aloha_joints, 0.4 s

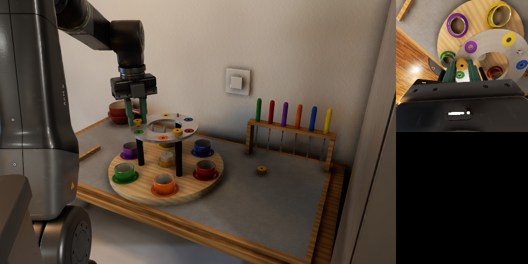R joints 13 24 87 0 69 -26, 481 -169 176, 0 0 -100, 22 -97 0, 25. Torso joints 462. Base. Camera -337 -146 511, 88 -21 -42, -23 -97 -1
[0.235, 0.421, 1.515, -0.004, 1.208, -0.460, 0.23, 0.462, 0.000, 0.000, 0.000]

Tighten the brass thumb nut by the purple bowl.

[0.237, 0.423, 1.515, -0.004, 1.208, 0.434, 0.14, 0.462, 0.000, 0.000, 0.000]
